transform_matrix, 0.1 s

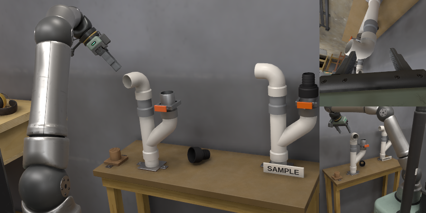R 580 147 1135, 21 -56 -80, 83 54 -16, 74. Base. Camera -580 -723 1431, 81 50 -30, 49 -86 -11
matrix: -0.521 0.827 0.211 0.580 0.630 0.540 -0.558 0.147 -0.575 -0.158 -0.802 1.135; gripper: 0.074
base: 0.000 0.000 0.000

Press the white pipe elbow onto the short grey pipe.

matrix: -0.685 0.696 0.214 0.580 0.586 0.701 -0.406 0.133 -0.433 -0.153 -0.888 1.144
